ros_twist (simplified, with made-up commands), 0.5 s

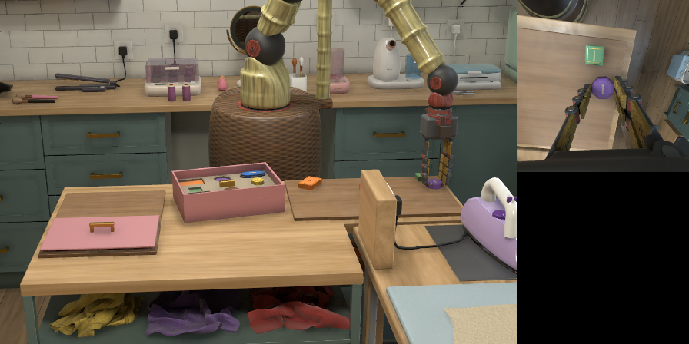R 415 479 40, 0 -1 -100, -22 98 -1, 42. Camera 2557 -10 829, -94 0 -34, 0 100 -1

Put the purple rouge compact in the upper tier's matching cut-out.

twist: {linear: {x: 0.001, y: 0.000, z: 0.029}, angular: {x: 0.00, y: 0.00, z: 0.00}}
gripper: {position: 0.036}
